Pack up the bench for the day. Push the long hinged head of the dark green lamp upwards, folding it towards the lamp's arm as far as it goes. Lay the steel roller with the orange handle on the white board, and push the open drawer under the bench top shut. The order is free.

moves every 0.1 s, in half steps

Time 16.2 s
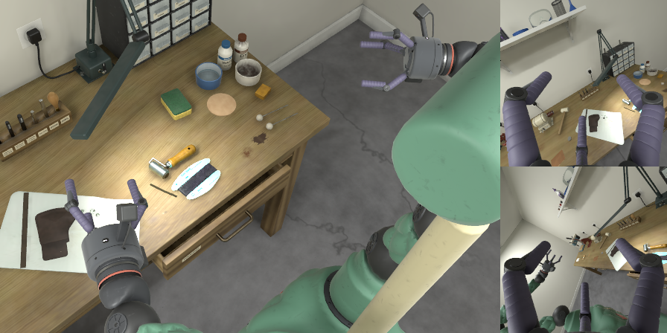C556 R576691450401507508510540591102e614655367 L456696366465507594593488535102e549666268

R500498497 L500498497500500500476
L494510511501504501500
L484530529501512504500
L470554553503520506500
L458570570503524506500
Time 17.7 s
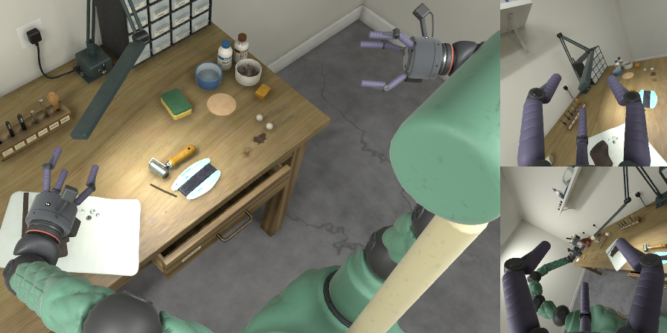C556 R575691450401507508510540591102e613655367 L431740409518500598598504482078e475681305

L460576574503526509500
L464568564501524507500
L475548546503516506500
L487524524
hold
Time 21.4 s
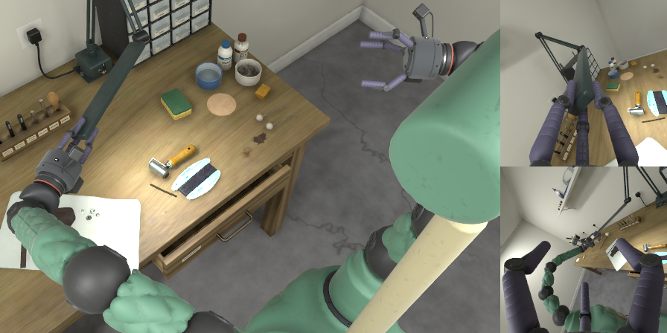C556 R575691450401507508510540591102e613655367 L432752440532500595594509468028e461700330

L500496497510500529500
L499496499516500543500
L499496499516500549500
L499496499517500550500
L499496499516500549500
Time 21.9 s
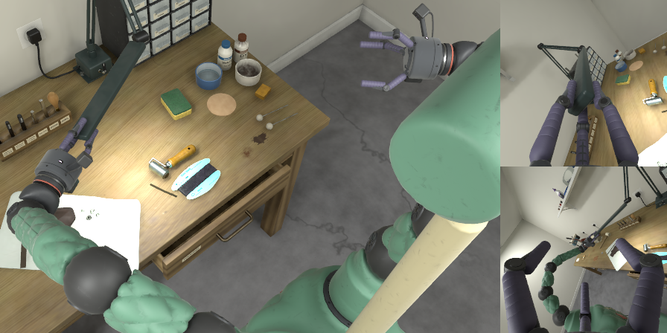C556 R575692450401507508510540591102e613655367 L431752440531500595589535470027e461701330

L499496499516500549500
L499496499516500549500
L499496499516500549500
L499496499517502547500
L499496499517502547500
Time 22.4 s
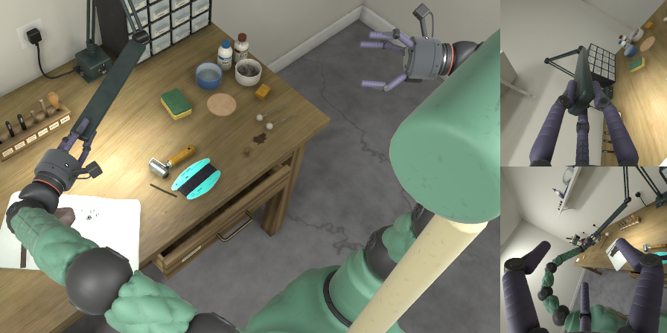C556 R576691450401507508510540591102e613655367 L431752440531500595572565476027e462701330

L499496499517502547500
L499496499516502549500
L499496499516502549500
L499496499516502549500
L499496499517502547500
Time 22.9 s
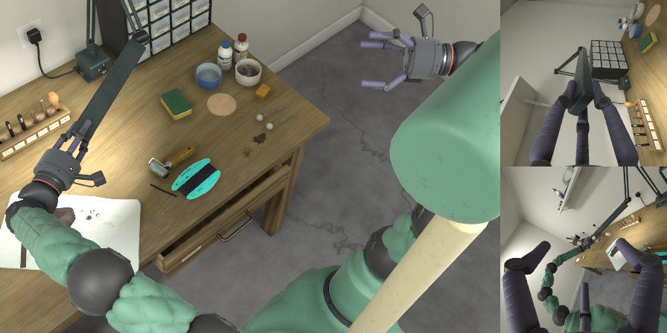C556 R576691450401507508510540591102e613655367 L431751440531500595546588485027e462702330

L499496499517502547500
L499496499516502546500
L499496499512500533500
L501496499508500523500
L501496499
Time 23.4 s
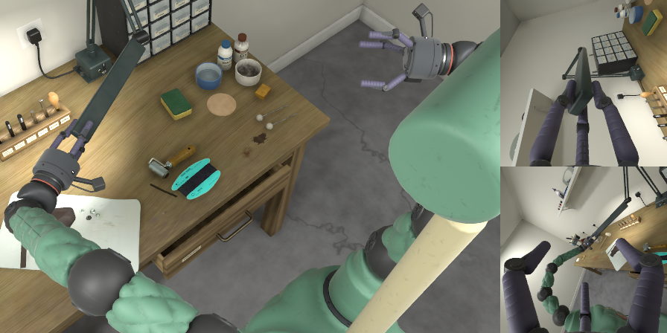C556 R575692450401507508510540591102e613655367 L430751441532500595526596491029e462703330

hold
hold
hold
hold
L503496497
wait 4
L503496497505500514527
hold
hold
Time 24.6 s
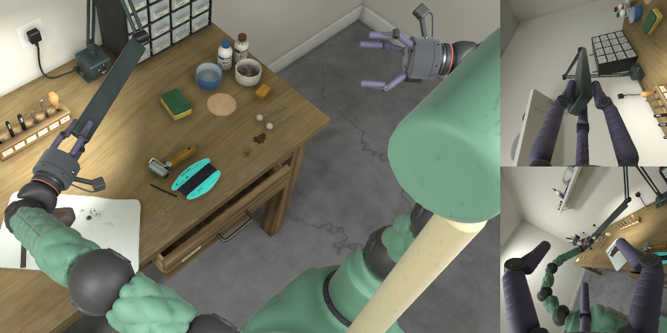C556 R575692450401507508510540591102e613655367 L431752441532500595524597492032e462703330

hold
L501494499
hold
L499498493500500500500
L490498463497500497500
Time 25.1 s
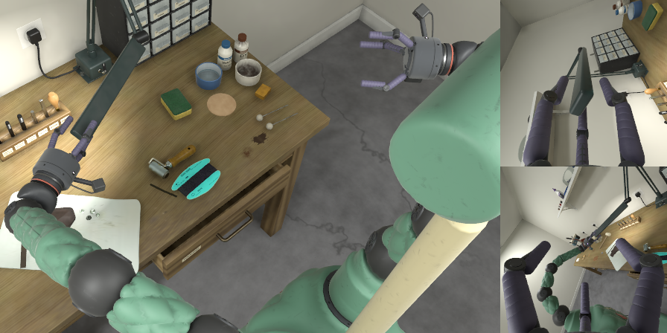C556 R575692450401507508510540591102e613655367 L430751440532500595520598493056e462703330

L479500429496500493494
L470504399495500489500
L476518396489500486500
L502548443479500484500
L532576502469502482500
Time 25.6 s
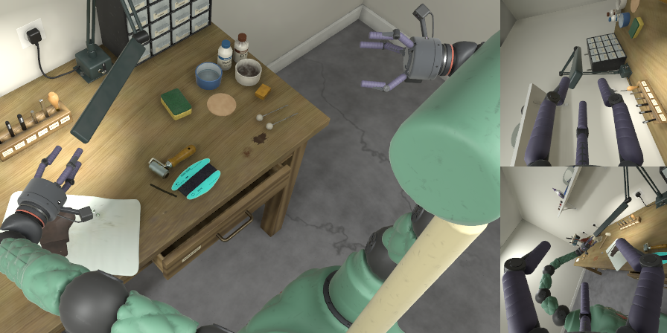C556 R575691450401507508510539591102e613655367 L427757423531506595529594485050e461700320

L557596548465504483500
L563600567464502485500
L564600571462502486500
L564598571462502486500
L563598570462502486500
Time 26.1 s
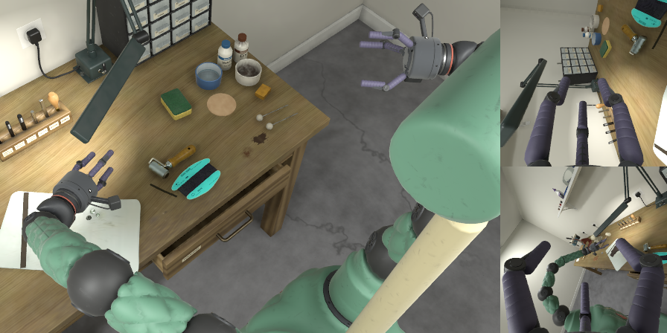C556 R575691450401507508510540591102e613655367 L440779438536528589540582459050e461705331

L565600568462502486500
L565600568464500488500
L563598570464500488500
L563598570464500488500
L565598568462502486500
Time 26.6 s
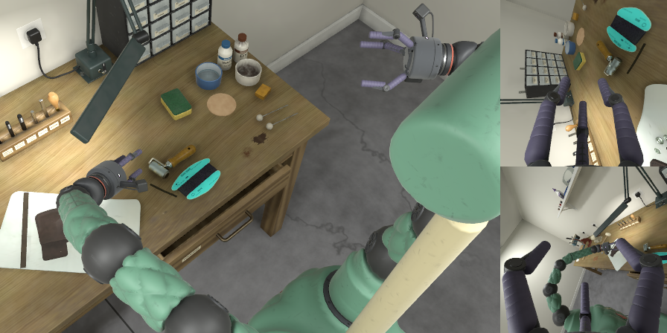C556 R576692450401507508510540591102e613655367 L453800453540546579546565440050e463714348

L565598568464502485500
L563594567465500486500
L558586561468500489500
L547570549473500492500
L530542529483500494500
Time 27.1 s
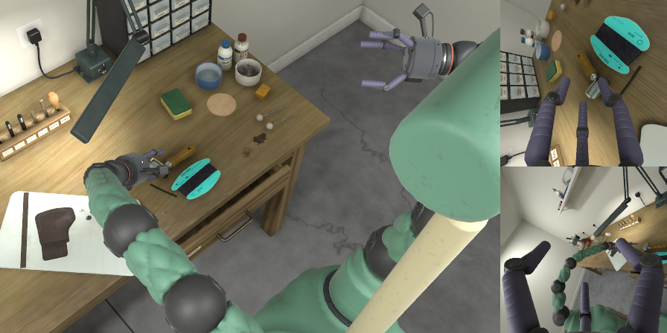C556 R576692450401507508510540591102e613655367 L466820467546560565550542425050e467729366

hold
L503500500
hold
hold
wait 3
L499496496
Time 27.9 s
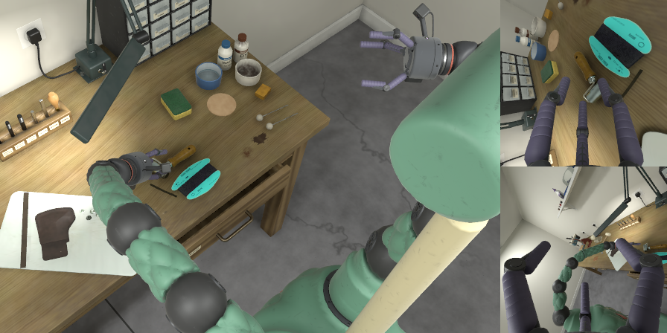C556 R576692450401507508510540591102e613655367 L467823469547562563551539423050e468732368

hold
hold
hold
L514512517
L529526539
L545544562
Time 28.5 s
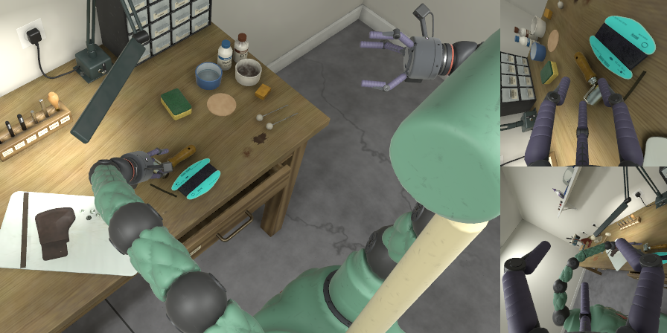C556 R576691450401507508510540591102e613655367 L469825472547562563551539423050e469734370

L550552574
L548554565
L538552552
L526546533
L518540522
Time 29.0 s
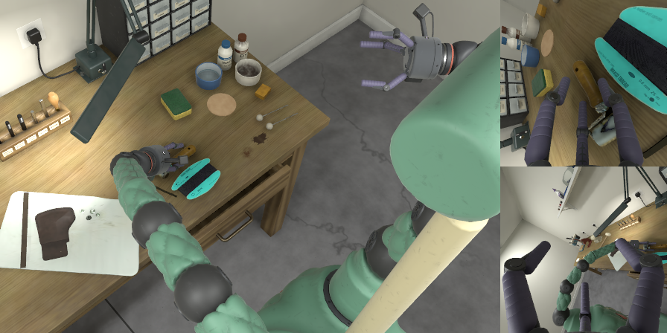C556 R576692450401507508510540591102e613655367 L478837485548562562551539423050e477751380

L510526510
hold
hold
L503504500501500501490
L503504500501500501490
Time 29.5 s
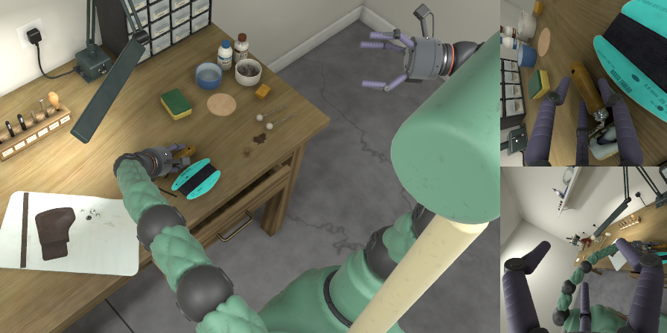C556 R576691450401507508510540591102e613655367 L479840487547562563551539423050e479755381

L504504499501500501490
L504504499500498500460
L504502499501500499460
hold
hold
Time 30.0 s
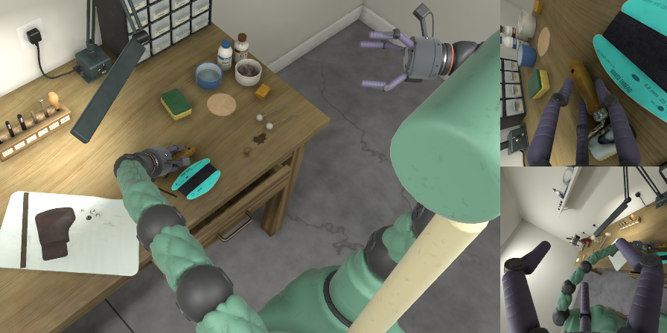C556 R576692450401507508510540591102e613655367 L479840487547562563551539424040e479755381

L504502499500500500500
hold
hold
hold
hold
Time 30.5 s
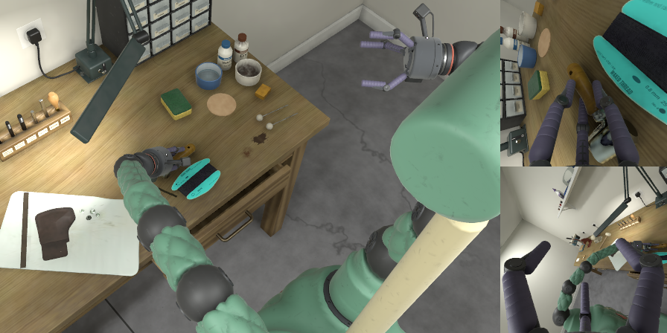C556 R576692450401507508510540591102e613655367 L479840487548561563551539424031e479755381

L496480493
L492460488
L486434483
L482416478
L484418477
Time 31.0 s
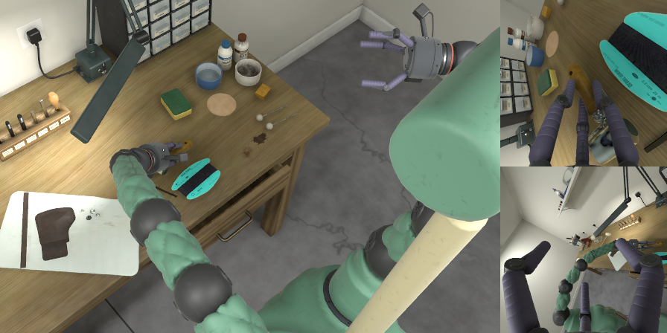C556 R576692450401507508510540591102e613655367 L477831484547561564551540424031e476746379

L488430481
L492454488
hold
hold
hold
hold
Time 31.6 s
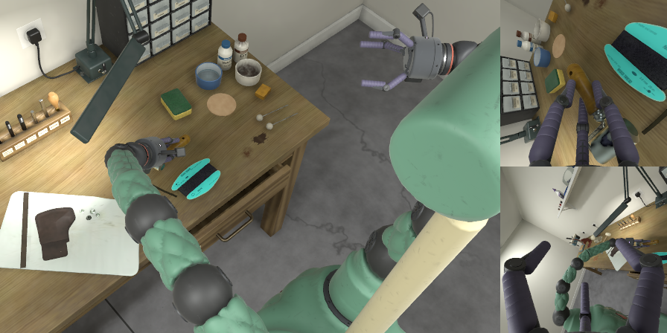C556 R576692450401507508510540591102e613655367 L476824483547561563551539424031e475738377

L483494467499492501500
L462494437499484501500
L442494406499476501500
L434494389500472500500
L430496382500470500500
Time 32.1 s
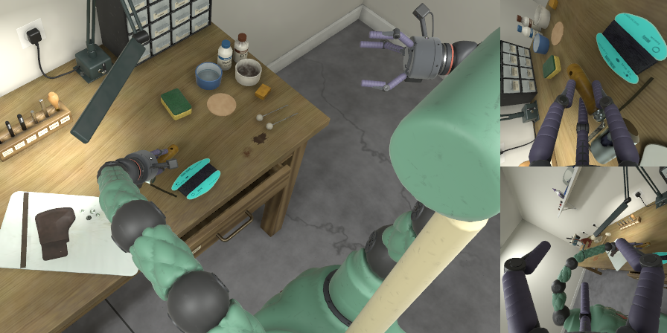C556 R576692450401507508510540591102e613655367 L467824470539561569560540431031e469729366

L428496381499470501500
L428496381499470501500
L428496381499470501500
L429496378499470501500
L428498381500470500500
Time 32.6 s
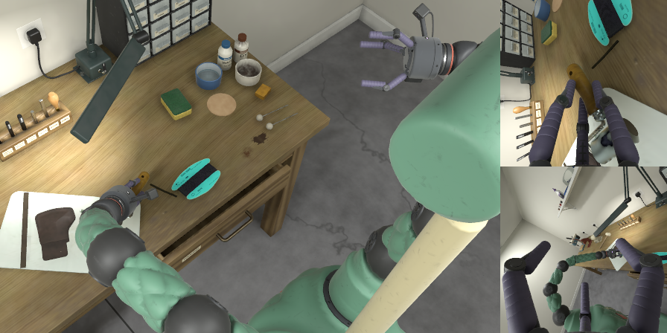C556 R576692450401507508510540591102e613655367 L451824444521561576575540447031e464719346

L431508386500470500500
L438524396499474499500
L458548429497482500500
L480566464
L496570490
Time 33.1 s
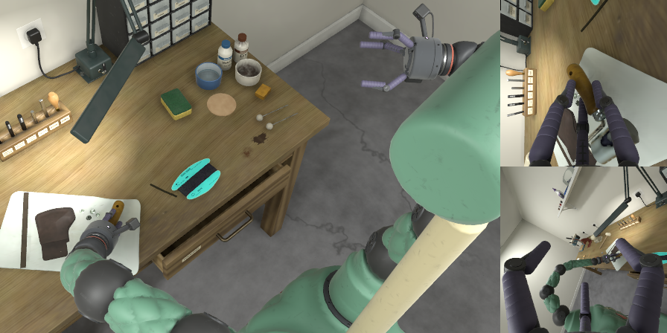C556 R575691450401507508510540591102e613655367 L439831425509561578583539460030e461722334

L501560499500498500521
L500536497
hold
hold
hold
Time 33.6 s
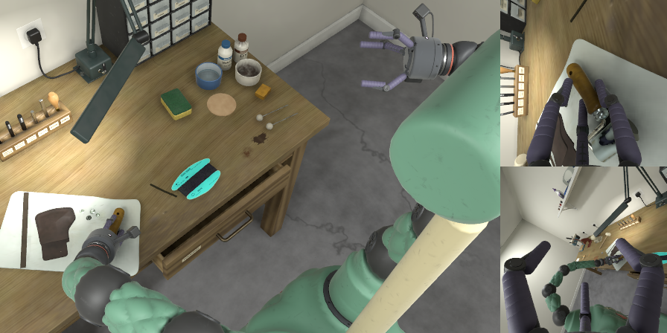C556 R576691450401507508510540591102e613655367 L439839425508561579583540461048e460729335

L504502499
hold
hold
R496528498497504500460 L502474484
R492564500493510498460 L502444470500500500538
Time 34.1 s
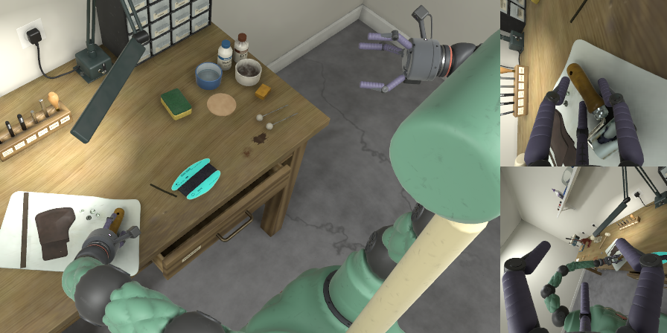C556 R575694450401507509511540591102e613655367 L439837423508561579583539461052e460728335

R487598501487514498460 L503408451
R487616501484518498500 L513394438
R486626502483520497500 L529394426
R484630504483520497500 L545406422
R483630502485520495500 L552422424499502499500
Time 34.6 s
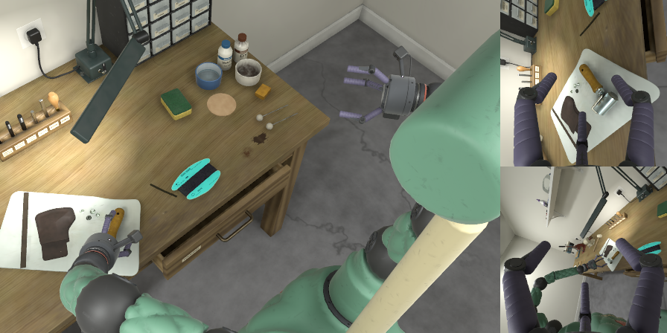C556 R571721451403510521523550583102e615657373 L444816409507561579583540461090e465708322

R483632502483520494500 L550438434
R483632502482520495460 L537462457
R483630502482520495460 L520482478
R483630502483520497460
R483630502485520495460
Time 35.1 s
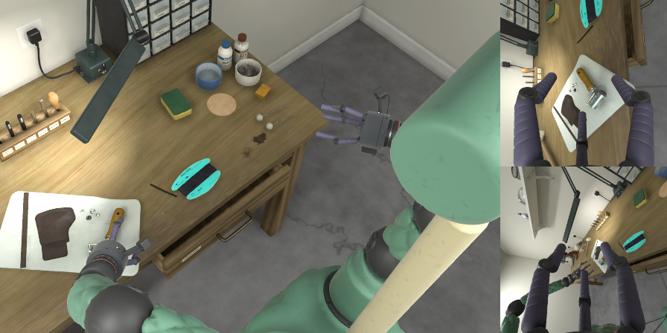C556 R567750453407516534536560572057e620663389 L449810402508562578583540461090e471699315

R483630502483520497460
R484630501483520497460
R484630501482518495467
R484632501482520495500
R484630504485520495500
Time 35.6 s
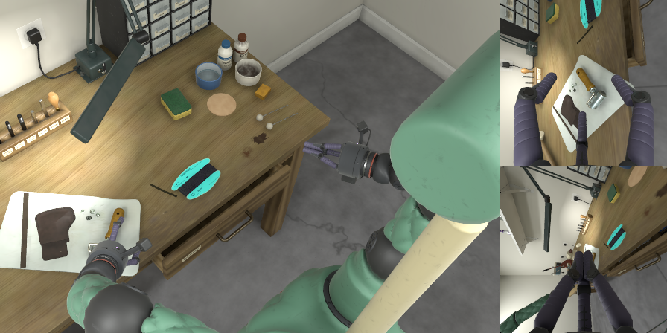C556 R563780454413523544547567557002e626678411 L450810402508562578583539460090e471699315

R483630502485520495500
R483630502483520497500
R484630501482520495500
R484630501482520495500
R486630502485520495500
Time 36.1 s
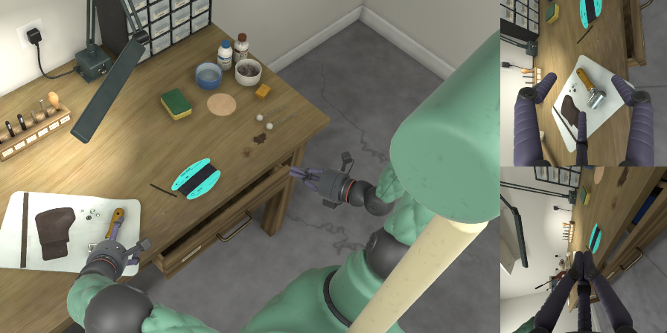C556 R559810455421531553556572541002e627703431 L450810402508562578583539460090e471699315

R484630501483520497500
R484630501483520497500
R483630502482520495500
R483630502483520494500
R484630501485520495500
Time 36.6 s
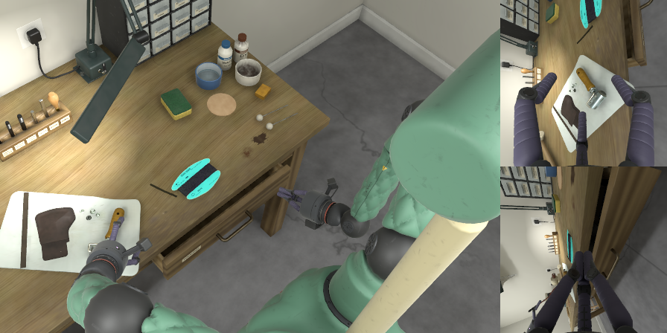C556 R556836456429539559562575524002e621731441 L450810402508562578583539460090e471699315

R484630501483520497500
R482628504483520497500
R477622511483520497500
R467602523486516497500
R456574538489512497500
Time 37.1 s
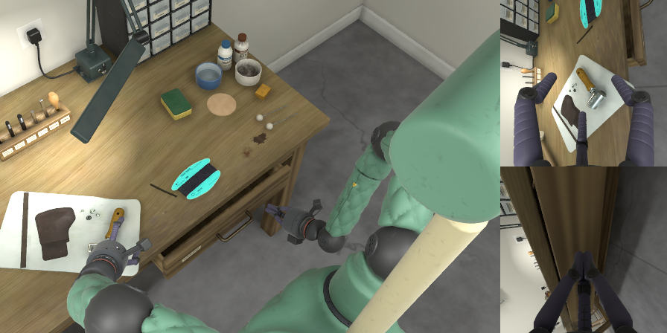C556 R550866459439548563565576505002e611755444 L450810402508562578583539460090e471699315

R446540554
R442516561497504497500
R439502563
R437498568
R439498566
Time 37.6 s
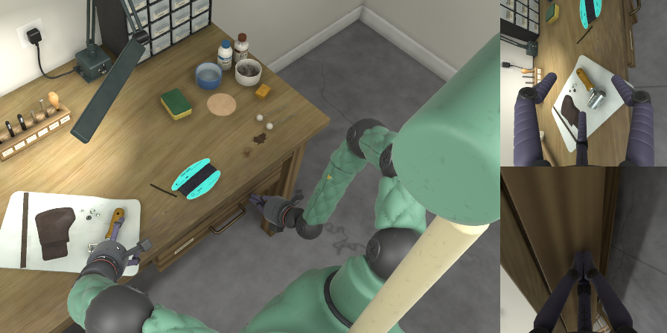C556 R538871472442550564566575501002e596757447 L450810402508562578583539460090e471699315

R447496558
R458496548
R465494541
R477494528
hold
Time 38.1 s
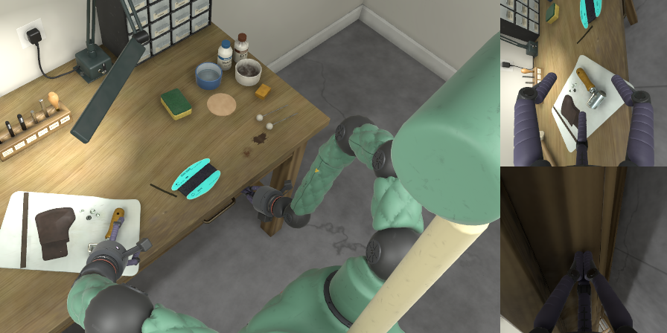C556 R531871479442551564566575501002e589756448 L450810402508562578583539460090e471699315

R490494515
R490494515
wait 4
L500498500
hold
hold
R507492496 L499498499
R528490474503498500540
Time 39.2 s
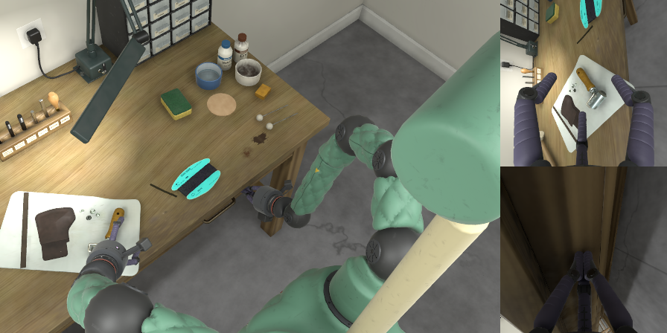C556 R531871479442551564566575501002e589756448 L449810402508562578583539460090e471699315

R554486444501498501540
R575482416500498500540
R580466413501500501540
R577456416501500501540
R566450427501500501540
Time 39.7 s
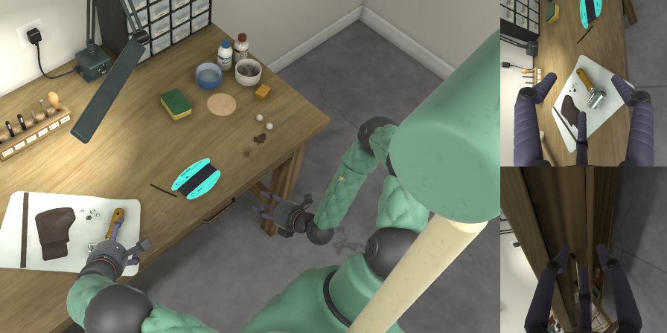C556 R547865462442550564566575502058e603754446 L450810402508562578583539460090e471699315

R553452442500500500540
R532466464500500500523
R516482482
hold
hold
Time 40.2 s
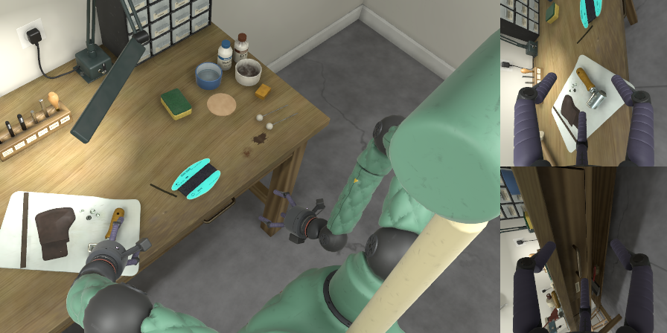C556 R552860456442550564566575502090e610749444 L449810402508562578583539460090e471699315

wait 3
R500496497
hold
R500494497
hold
R501496499
hold
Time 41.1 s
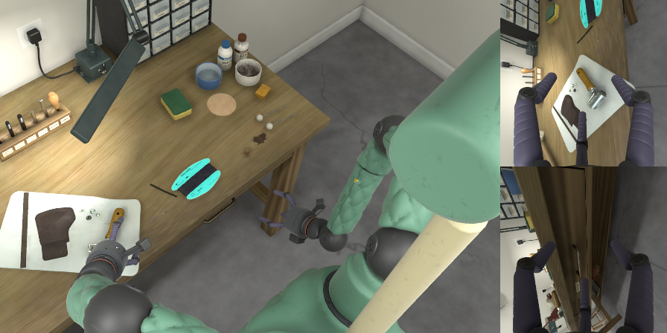C556 R552860456442550564566575502090e611749444 L449810402508562578583539460090e471699315

hold
hold
hold
hold
hold
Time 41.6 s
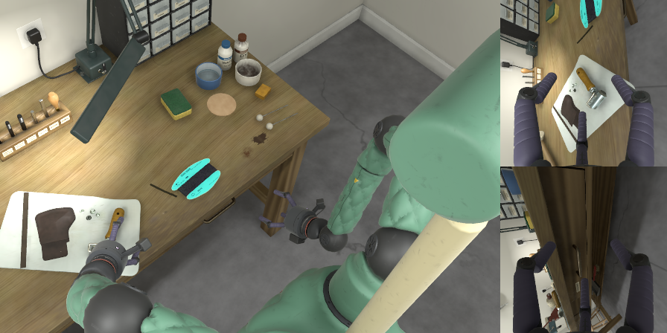C556 R552860456442550564566575502090e611749444 L449810402508562578583539460090e471699315

done
